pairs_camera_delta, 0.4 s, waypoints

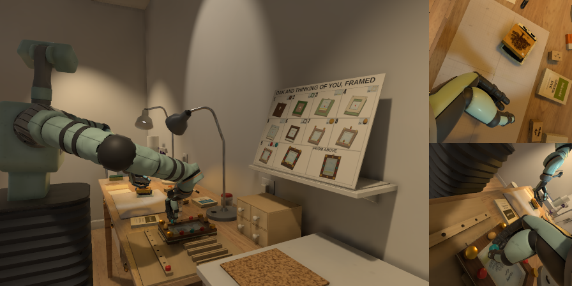R -152 276 975, 0 100 8, -64 -6 77, 8, tips 13 26 105, 17 48 105, 3 46 105. L -354 212 1410, 88 39 27, 46 -83 -31, 13, tips 10 -16 105, 17 -43 105, 3 -42 105. Base. Camera 445, -1 -100 -9

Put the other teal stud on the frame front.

R: position x=+12 y=-8 z=+98 rotation rx=+0.1 ry=-3.4 rz=-0.8 grip=-8 thumb thumb_x=+1 thumb_y=+12 thumb_z=-3 index index_x=-1 index_y=-9 index_z=-3 middle middle_x=+0 middle_y=-4 middle_z=-2 | L: position x=+0 y=+0 z=+0 rotation rx=+0.0 ry=+0.0 rz=-0.1 grip=-1 thumb thumb_x=+0 thumb_y=+0 thumb_z=+0 index index_x=+0 index_y=+1 index_z=+0 middle middle_x=+0 middle_y=+1 middle_z=+0 | base forward=+0 left=+0 turn_left=+0.0
